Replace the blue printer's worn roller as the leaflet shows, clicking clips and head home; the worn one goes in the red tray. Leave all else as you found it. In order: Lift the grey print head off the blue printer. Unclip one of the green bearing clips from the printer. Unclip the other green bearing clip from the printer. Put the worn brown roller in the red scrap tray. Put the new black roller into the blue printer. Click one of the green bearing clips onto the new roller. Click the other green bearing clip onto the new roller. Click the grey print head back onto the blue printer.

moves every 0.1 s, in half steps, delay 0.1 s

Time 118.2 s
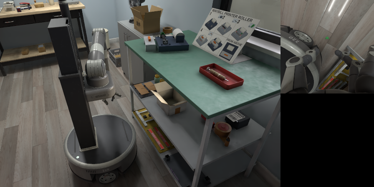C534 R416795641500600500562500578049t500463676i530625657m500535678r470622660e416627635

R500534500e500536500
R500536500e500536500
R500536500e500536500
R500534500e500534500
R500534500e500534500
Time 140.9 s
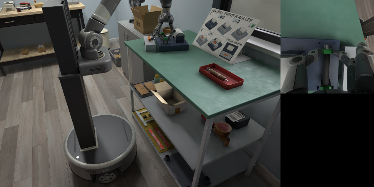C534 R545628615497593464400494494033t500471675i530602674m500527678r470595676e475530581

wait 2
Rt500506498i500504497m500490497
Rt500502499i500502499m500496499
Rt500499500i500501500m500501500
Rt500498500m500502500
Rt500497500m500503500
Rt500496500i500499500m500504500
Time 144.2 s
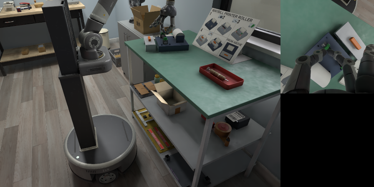C534 R545615614486598488425498566002t500486676i530621661m500511678r470625657e472525573

R501496496505530495500t500503499m500495498r500499500
R499502496505530495500t500511495i500501499m500483492r500495504
R498506498503530492500t500507497i500492506m500490495r500493506
R498508498503528492500t500503499m500495498r500492506
R498508498503528494500t500503499i500497503r500492506
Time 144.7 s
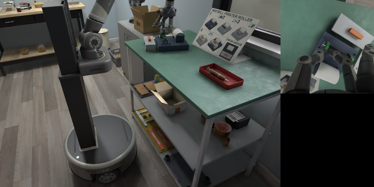C534 R545615614489599495448498586000t500489676i530618663m500507678r470621660e468522570

R500508498501530494500t500502499i500503497r500492506
R498508498501530492500i500506496m500496498
R496510499501528492500i500502498r500496503
R498508498501528492500i500497502
R500508498501526494500i500498501
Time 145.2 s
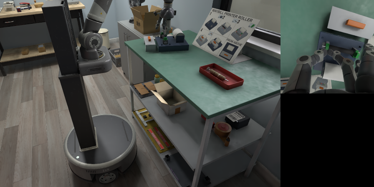C534 R544618613496600499477500597000t500489676i530615665m500508678r470611668e465520570

R498508500501522494500i500497502
R500504500501516496500i500498501
R500502500500510498500t500502499
hold
hold
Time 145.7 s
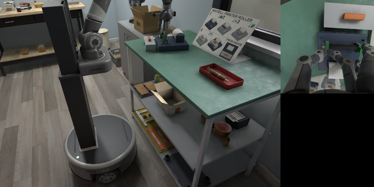C534 R544620613499600500493500600000t500489676i530610668m500508678r470610668e462518569

hold
R500502500
R500506500t500502499m500497499
R498508502
R498508500
R500508500
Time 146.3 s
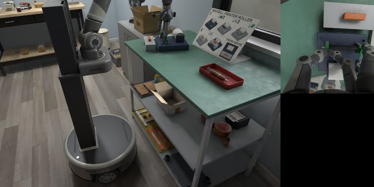C534 R544621614499600500493500600000t500488676i530610668m500508678r470610668e462519570

R502508500
R500512500
R498516498
R500522498t500510495i500501499m500484492r500501499
R500528498t500519490i500498501m500472484r500498501
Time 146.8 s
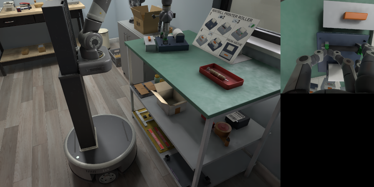C534 R544623614500600501493499600000t500489675i530610668m500508677r470610668e463519570

Rt500523488i500493504m500465479r500493504
Ri500492505r500492505
R500526498i500492504r500492505
Ri500492504r500491504
R500524498i500494503m500465480r500494503
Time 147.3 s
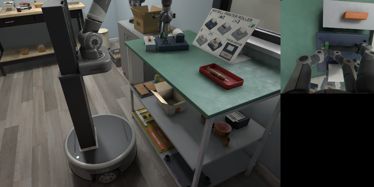C534 R544623614500600501493499600000t500491674i530602672m500508676r470602673e463519570

R500512498t500514494i500503499m500475487r500503498
R500500498t500499499i500514492m500496497r500516491
R499488496t500488502i500521487m500511501r500522487e491496505
R499478496t500487502i500516489m500513502r500519487e489494502
R500482502i500513490m500512502r500514489
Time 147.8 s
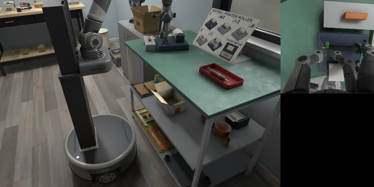C534 R544622613499600500493500600000t500488674i530610668m500509676r470611668e462519570

Ri500508493
hold
hold
Rt500499500
Rt500489504i500496504m500510503r500495504
Rt500467507i500485511m500532506r500485511
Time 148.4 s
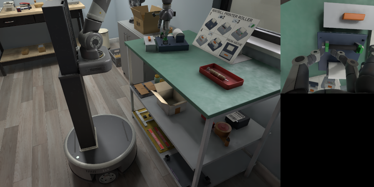C534 R544620614500600500493500600020t500478676i530624657m500521678r470625657e462518570

Rt500443504i500474518m500547505r500473518
Rt500443498i500471517m500558497r500471517
Rt500454493i500479512m500543494
Rt500475493
hold
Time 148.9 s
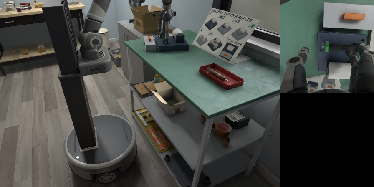C534 R544620614500600500493500600138t500419680i530595676m500581681r470595676e462518570

hold
R493496503500510500500t500502499i500495500m500497499r500495501
R487492508500522500500t500510499i500487499m500489499r500487500
R480490511500530500500t500511499i500489499
R478492513500534500500t500510499i500490499m500489499r500489499
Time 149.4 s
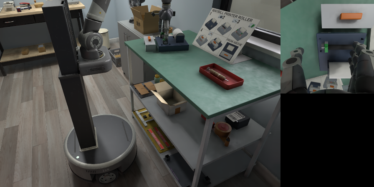C534 R543619614500600500502500600149t500412677i530585679m500585679r470586679e461518570

R480494513498534500500t500508500i500489500m500488500r500489500
R479494515498534500500t500507500i500488500m500488500r500488500
R477494515500534500500t500506500i500488500m500487500r500487500
R478494513500534500500t500506499i500488500m500488500r500488500
R478496513500534500500t500507499i500488500m500488500r500488500
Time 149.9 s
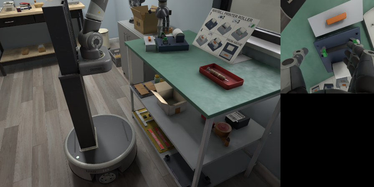C534 R537617618500600500534500594117t500426676i530567678m500566678r470567678e456516571

R477500515500534500500t500508499i500488500m500487500r500487500
R477502515500534500500t500509500i500488500m500488500r500488500
R477502515500534500500t500510500i500488500m500488500r500488500
R477502515502534500500t500511500i500488500m500488500r500488500
R475504514502534500500t500511500i500488500m500488500r500488500
